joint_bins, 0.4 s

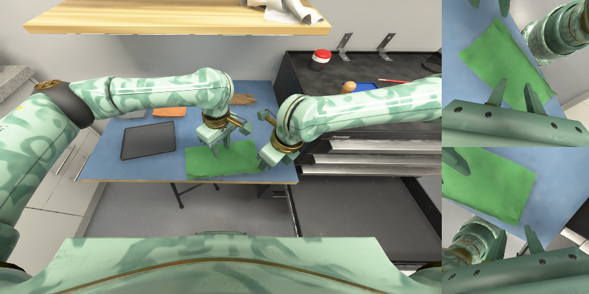R joints 101 43 -106 134 105 -91 76, 359 -142 890, 4 5 -100, 68 -74 -1, 38. L joints 88 17 -87 104 119 -105 -16, 401 -2 895, -12 -10 -99, -70 71 2, 38. Torso joints 281. Base. Head 0 58. Camera 159 0 1301, 53 0 -85, 0 -100 0

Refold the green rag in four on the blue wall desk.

128 122 124 121 122 132 172 91 122 96 134 75 135 114 67 88 128 128 128 128 128 128
